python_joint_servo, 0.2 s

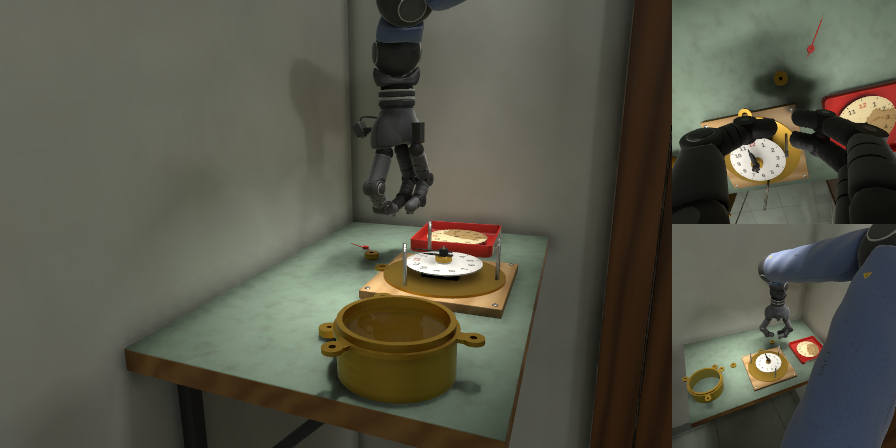R joints 129 10 -129 92 -58 38 -131, 809 2 92, -1 0 -100, 50 -87 -1, 15, tips 0 -19 159, 15 18 160, -15 18 161. Torso joints 450. Base. Camera 41 374 279, 92 -31 -23, -33 -94 -3
arm.servo_j([2.256, 0.182, -2.251, 1.605, -1.016, 0.658, -2.291])
arm.gripper.move(0.015)
arm.move_thumb(0.000, -0.019, 0.159)
arm.move_index(0.015, 0.018, 0.160)
arm.move_middle(-0.015, 0.018, 0.161)
torso.move(0.450)
base.move(0.000, 0.000, 0.000)

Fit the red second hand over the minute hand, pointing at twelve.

arm.servo_j([2.165, 0.140, -2.245, 1.455, -1.060, 0.645, -2.243])
arm.move_thumb(0.000, -0.020, 0.159)
arm.move_index(0.015, 0.017, 0.160)
arm.move_middle(-0.015, 0.017, 0.160)
